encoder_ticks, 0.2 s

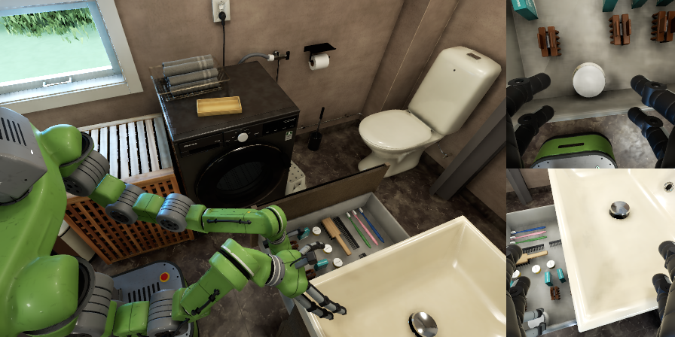R joints 14 -5 94 64 138 121 -132, 595 -328 423, 79 -20 -58, -25 -97 0, 126, tips 18 -74 147, 18 74 147, -18 74 147, -18 -74 147. L joints -34 35 46 28 33 -117 154, 616 -138 144, 26 -5 -97, -14 -99 2, 76, tips 18 46 147, 18 -47 146, -18 -47 146, -18 48 147. Torso joints 411. Camera 347 -472 1063, 26 61 -75, 93 -37 2
2207,1985,3120,2778,3619,3427,550,126,18,-74,147,18,74,147,-18,74,147,-18,-74,147,1657,2450,2572,2363,2425,722,3804,76,18,46,147,18,-47,146,-18,-47,146,-18,48,147,411

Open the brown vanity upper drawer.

2207,1985,3120,2778,3619,3427,550,126,18,-74,147,18,74,147,-18,74,147,-18,-74,147,1674,2566,2440,2274,2422,783,3823,72,18,46,147,18,-42,146,-18,-42,146,-18,44,147,411
